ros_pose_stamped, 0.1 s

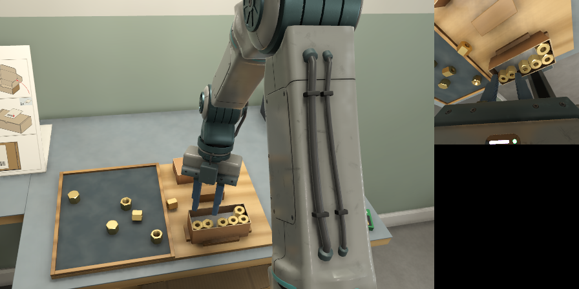R 470 7 886, -26 13 -96, -46 -89 0, 31. Base. Camera -36 171 1509, 72 -25 -65, -25 -96 9
pose: {position: {x: 0.4702, y: 0.0066, z: 0.8861}, orientation: {x: -0.961, y: 0.232, z: 0.144, w: 0.034}}
gripper: {position: 0.0312}
base: {forward: 0.0000, left: 0.0000, turn_left: 0.000}

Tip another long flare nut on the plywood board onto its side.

pose: {position: {x: 0.4692, y: 0.0299, z: 0.8836}, orientation: {x: -0.935, y: 0.296, z: 0.185, w: 0.062}}
base: {forward: 0.0001, left: 0.0000, turn_left: 0.000}
